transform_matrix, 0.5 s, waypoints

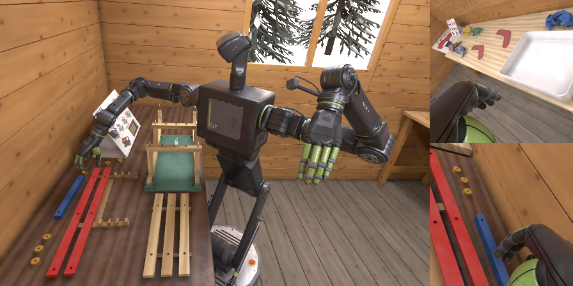R 439 -450 150, -1 0 -100, 98 -19 -1, 39, tips 15 20 125, 24 73 126, 6 74 125, -10 40 66, -21 39 60. L 360 399 489, 1 0 -100, -99 -17 -1, 96, tips 15 12 123, 21 -106 124, 4 -106 125, -13 -107 122, -28 -104 102. Base. Camera 947 493 831, -74 -46 -48, -56 82 7
right matrix: 0.191 0.982 -0.012 0.439 0.982 -0.191 0.004 -0.450 0.002 -0.013 -1.000 0.150; gripper: 0.039; thumb: 0.015 0.020 0.125; index: 0.024 0.073 0.126; middle: 0.006 0.074 0.125; ring: -0.010 0.040 0.066; little: -0.021 0.039 0.060
left matrix: 0.170 -0.985 0.010 0.360 -0.985 -0.170 0.001 0.399 0.001 -0.010 -1.000 0.489; gripper: 0.096; thumb: 0.015 0.012 0.123; index: 0.021 -0.106 0.124; middle: 0.004 -0.106 0.125; ring: -0.013 -0.107 0.122; little: -0.028 -0.104 0.102
base: 0.000 0.000 0.000

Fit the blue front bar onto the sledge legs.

right matrix: 0.717 0.697 -0.009 0.513 0.697 -0.717 -0.007 -0.499 -0.011 -0.002 -1.000 0.084; index: 0.024 0.074 0.126
left matrix: 0.171 -0.985 0.011 0.361 -0.985 -0.171 0.000 0.399 0.002 -0.010 -1.000 0.488
